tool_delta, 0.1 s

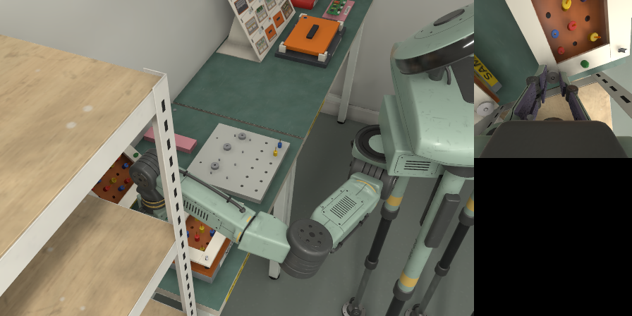R -188 1014 739, 0 100 0, 69 0 -72, 22. Base. Camera 1094, 0 71 71, 100 0 0

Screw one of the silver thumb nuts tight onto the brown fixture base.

R500500500500500556491 B500500500
